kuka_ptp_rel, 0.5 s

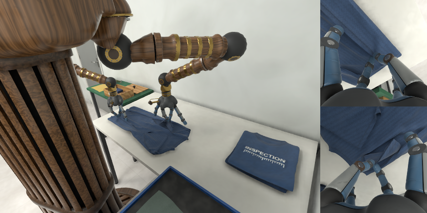R joints 65 89 -126 131 62 -65 90, 460 -302 109, 3 -1 -100, 96 -29 3, 0, tips 0 -8 181, 115 0 177, 0 10 180, -126 0 173. L joints 44 79 -122 114 64 -67 53, 532 154 48, 0 0 -100, -90 44 0, 0, tips 0 11 181, 115 0 177, 0 -6 182, -116 0 177. Torso joints 440. Base. Camera -422 -579 694, 83 31 -47, 31 -95 -8

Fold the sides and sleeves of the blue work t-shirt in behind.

R: PTP_REL {A1 -0.22, A2 4.44, A3 5.76, A4 -4.60, A5 11.33, A6 0.50, A7 -6.64}
L: PTP_REL {A1 -1.53, A2 0.07, A3 1.34, A4 -2.39, A5 1.70, A6 -0.09, A7 -1.40}
